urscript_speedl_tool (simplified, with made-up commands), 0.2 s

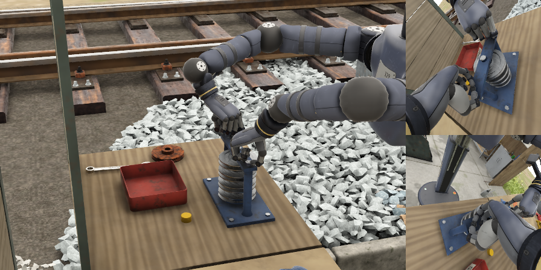R 71 763 1618, 0 100 0, 84 0 -54, 5, tips 18 32 107, 18 59 109, 7 44 68, -10 40 59, -21 40 54. L 117 763 1435, 1 100 0, 84 -1 -54, 4, tips 17 -32 107, 21 -59 108, 7 -44 67, -9 -40 60, -21 -39 54. Base. Camera 929, 0 42 91, 100 1 0

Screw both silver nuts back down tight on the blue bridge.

right: speedl(in_tool([-0.005, -0.002, 0.001, 0.03, -0.01, 1.01]), a=5)
right: rq_move(255)
right: set_thumb([0.000, 0.000, 0.000])
right: set_index([0.000, 0.000, 0.000])
right: set_middle([0.000, 0.000, -0.010])
right: set_ring([0.000, 0.004, -0.007])
right: set_little([-0.003, 0.002, -0.009])
left: speedl(in_tool([0.002, -0.004, 0.000, 0.01, -0.01, 1.00]), a=5)
left: rq_move(255)
left: set_thumb([0.000, 0.000, 0.000])
left: set_index([0.000, 0.000, 0.000])
left: set_middle([0.000, 0.000, -0.009])
left: set_ring([0.000, -0.004, -0.008])
left: set_little([-0.002, -0.005, -0.006])
set_base([0.000, 0.000, 0.00])
